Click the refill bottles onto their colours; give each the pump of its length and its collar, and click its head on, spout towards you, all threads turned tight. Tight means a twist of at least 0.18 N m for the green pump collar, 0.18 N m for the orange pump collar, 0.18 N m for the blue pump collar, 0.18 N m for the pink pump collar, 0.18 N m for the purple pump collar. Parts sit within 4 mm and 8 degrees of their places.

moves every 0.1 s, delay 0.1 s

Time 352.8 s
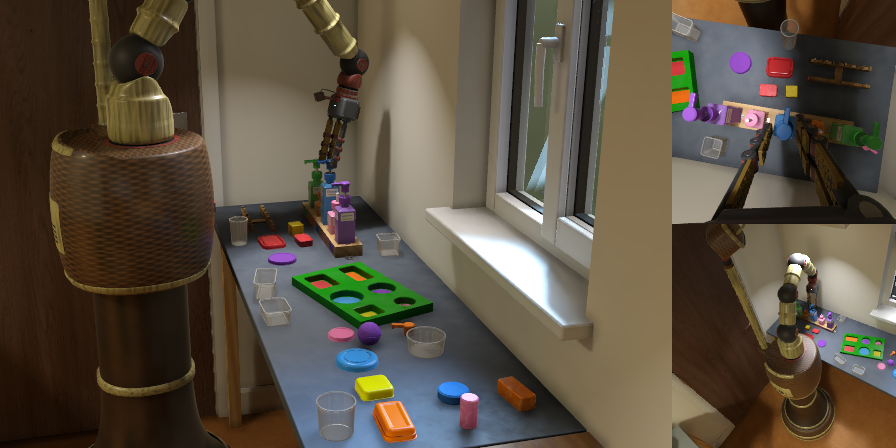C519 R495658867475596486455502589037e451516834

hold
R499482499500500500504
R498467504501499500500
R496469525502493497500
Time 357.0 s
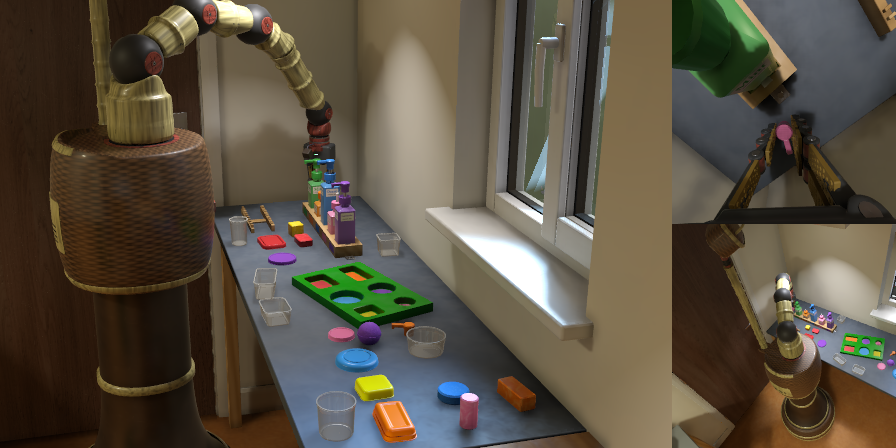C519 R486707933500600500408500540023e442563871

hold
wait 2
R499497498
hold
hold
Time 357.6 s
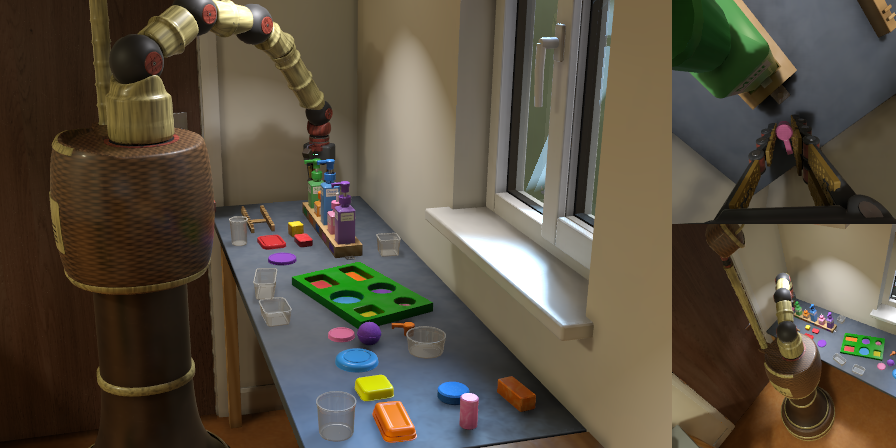C519 R485707933500600500408500540023e442563871

hold
R499482498
R499464497
R500445496
R500437491499499500500
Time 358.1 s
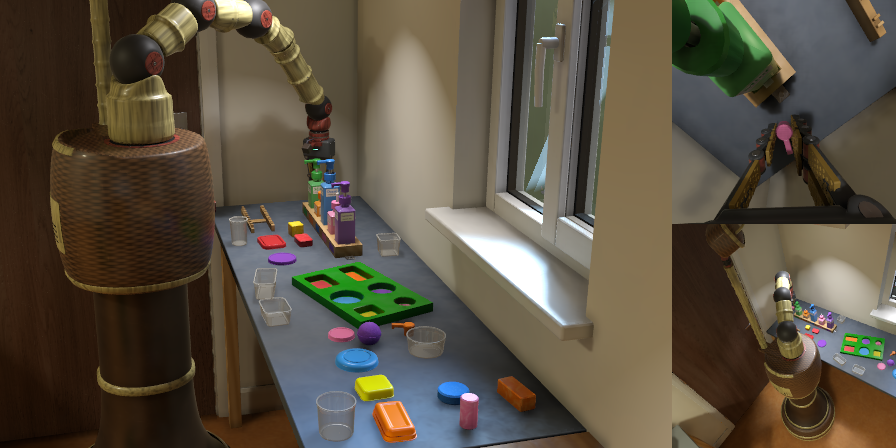C519 R486700932500600501408500540023e441556870

R502433487499492500500
R503435481499483501500
R504440472499473501500
R505444465499465500500
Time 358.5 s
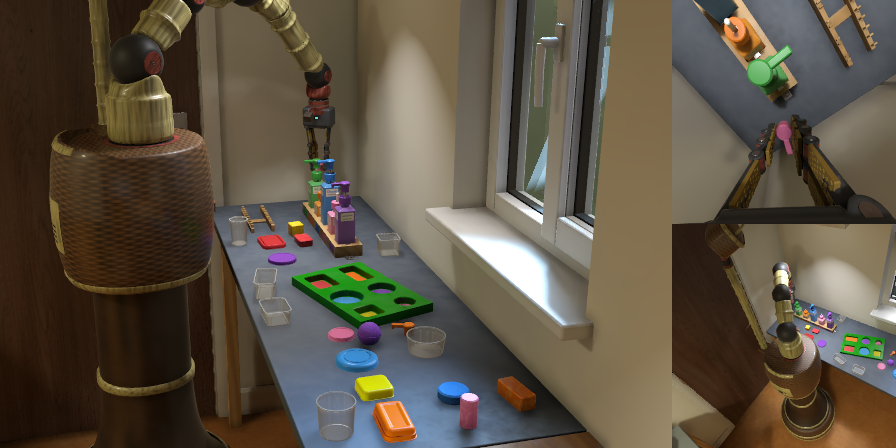C519 R486674927500600501404500528023e439534863

R506450456499462500500
R507457449499461500500
R508468442499461500500
R509477438499461500500
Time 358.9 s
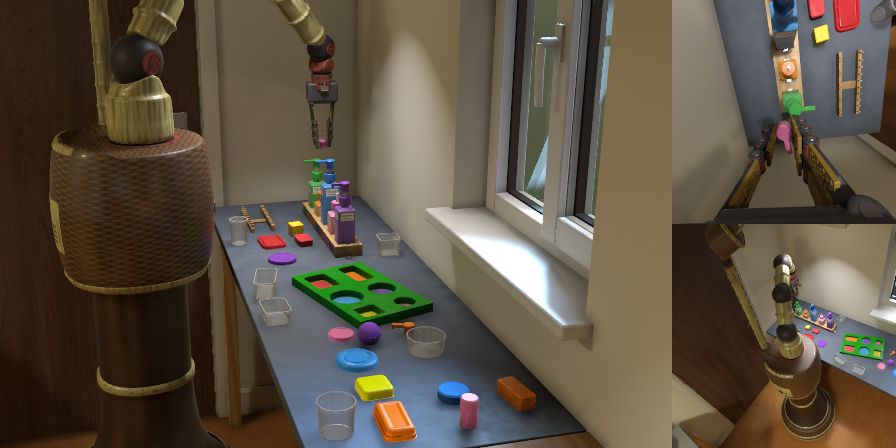C519 R489653910500600501403501476023e436514849

R510485436499461500500
R509491434499461500500
R509495434499461500500
R509498434498460500500
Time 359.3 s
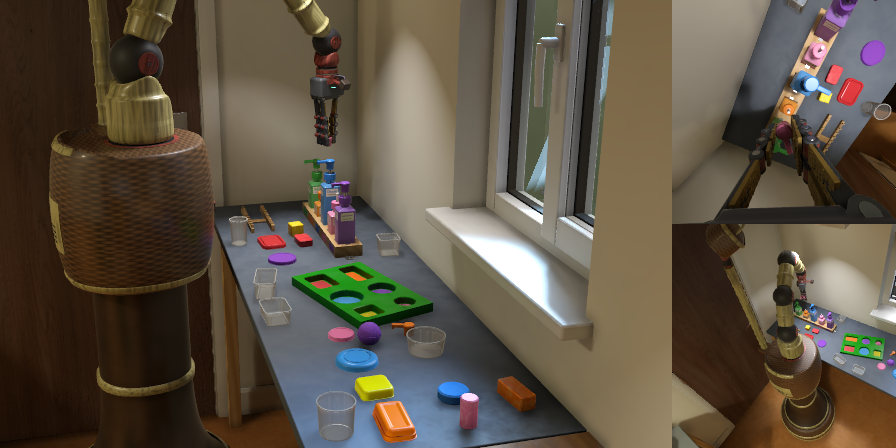C519 R493647884500600501431501427023e437504833

R510506435498460499500
R509516438499462499500
R507532448499468500500
R506543460499475500500
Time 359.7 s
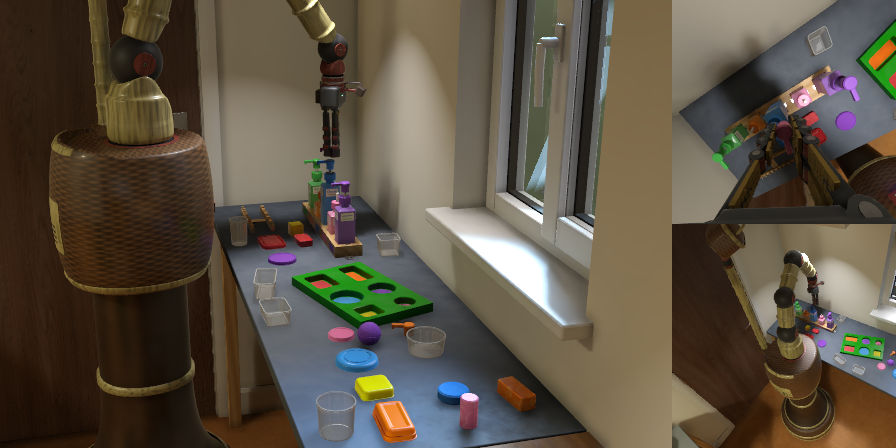C519 R498650858500600501482500402023e440501821

R503544477499486499500
R501535490
R499518496
R499505498
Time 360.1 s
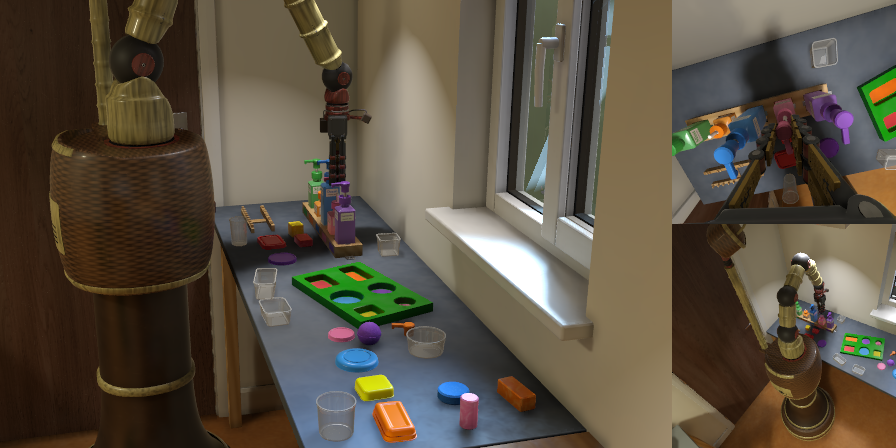C519 R500667847499600500505500400023e448510820

hold
hold
hold
hold
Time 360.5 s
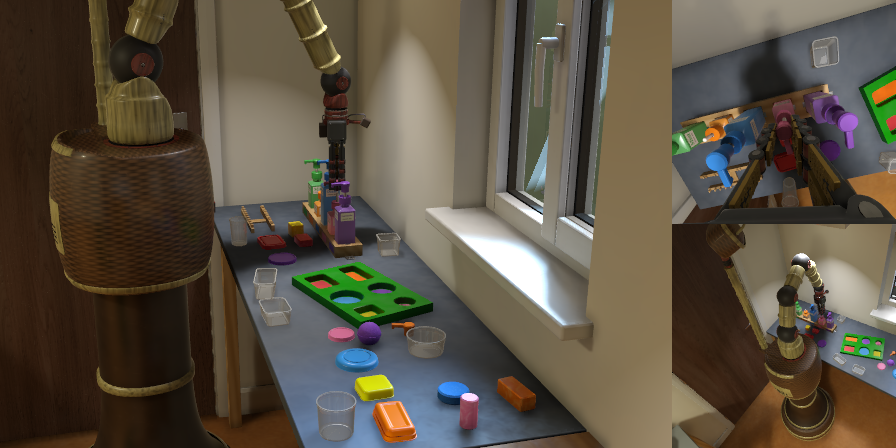C519 R500668847500600500505500400023e449511820

R500499499
R500499499
hold
hold
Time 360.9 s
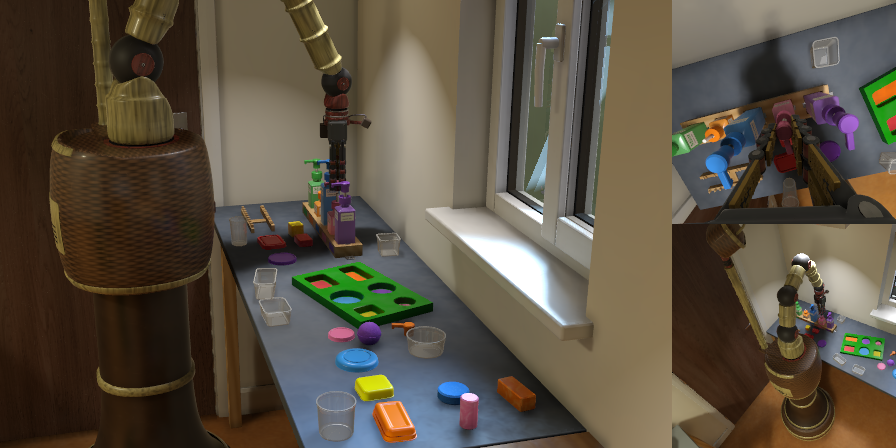C519 R500669847500600500505500400023e449511820

hold
R499500499
R499502499
R499504498
R499504498500500501500
R499504498
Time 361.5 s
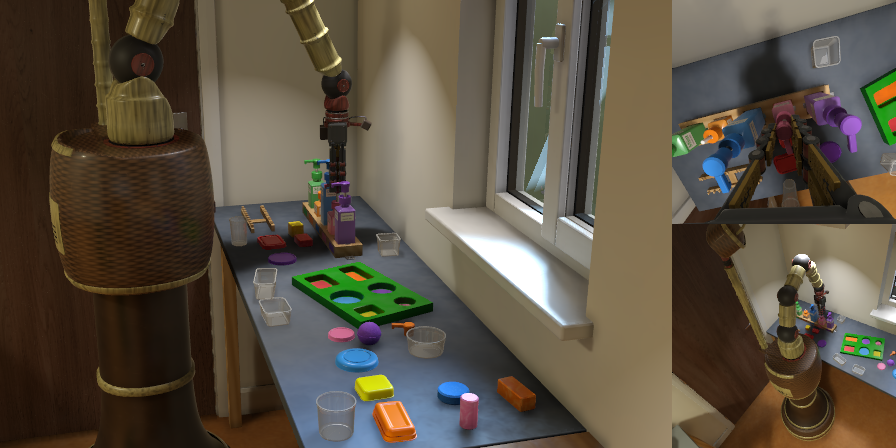C519 R500670847500600500505500400023e450512821

R499504499
R499504499
R499505499
R499505499
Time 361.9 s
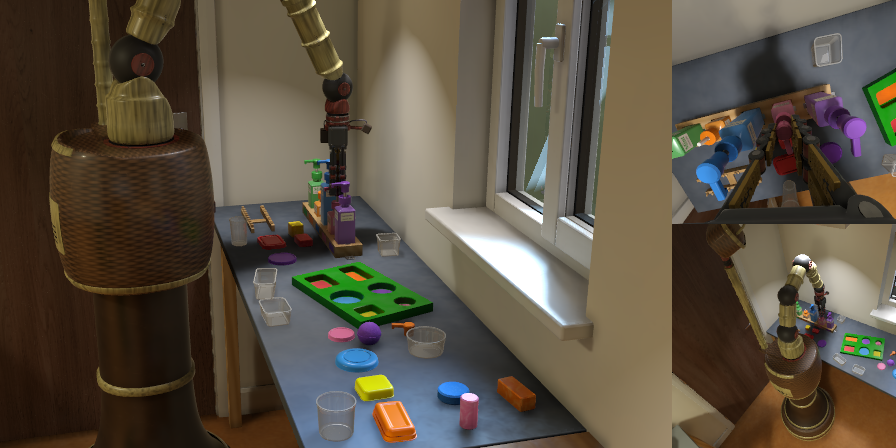C519 R500672847499600499505499400023e451514821

R499506499
R499507499
R499507499
R499509499
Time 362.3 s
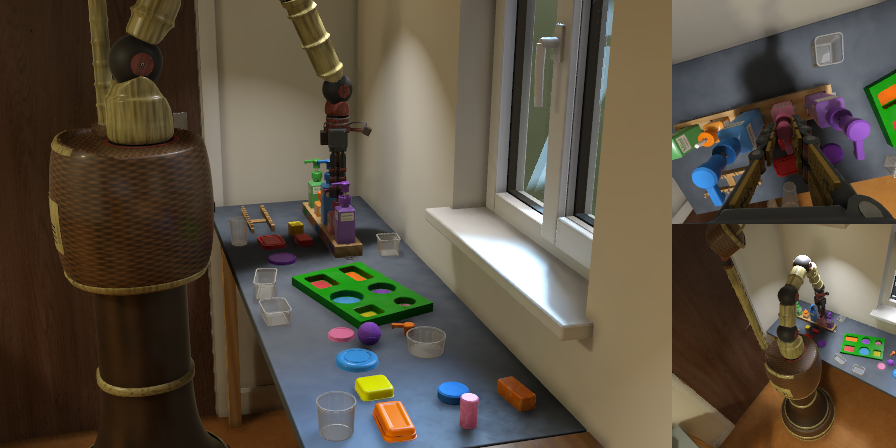C519 R500674847499600499505499400023e452515822

R499510499
R500499499
hold
hold
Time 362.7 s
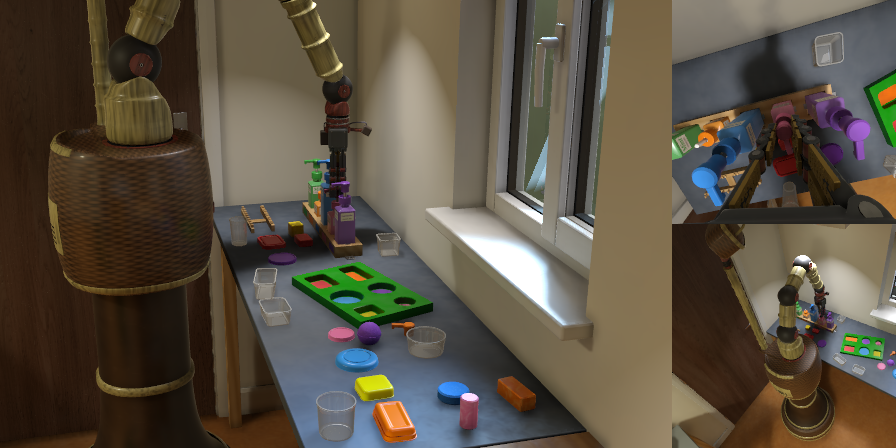C519 R500674847499600499505499400023e452515822

hold
hold
hold
R500499499500500499515
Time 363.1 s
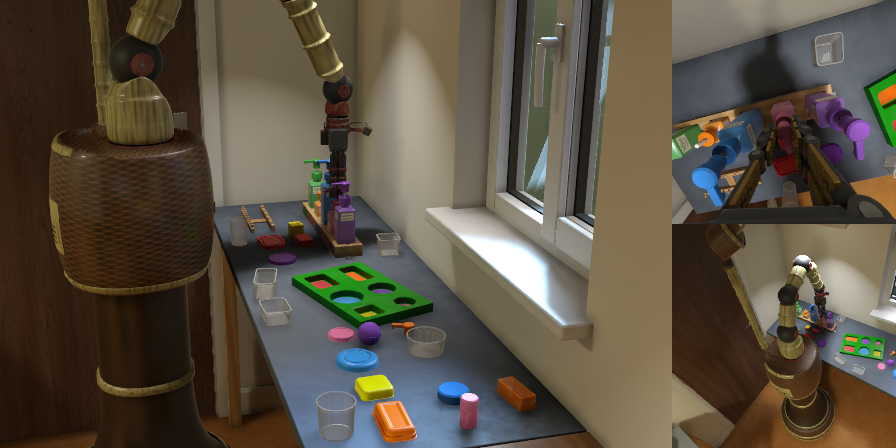C519 R500674847499600499505499400023e452515822

R499499499
hold
hold
hold
